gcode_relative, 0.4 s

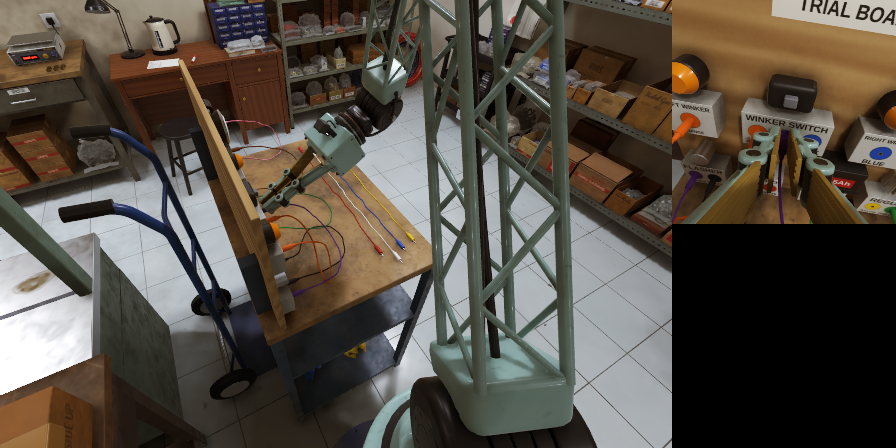R 620 55 1074, -4 86 -50, 100 5 0, 10. Camera 51 174 1585, 61 -31 -73, -46 -89 0

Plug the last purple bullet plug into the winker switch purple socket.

G91 G1 X0.0 Y-0.6 Z0.0 A-0.2 B0.0 C-0.1 S23.7
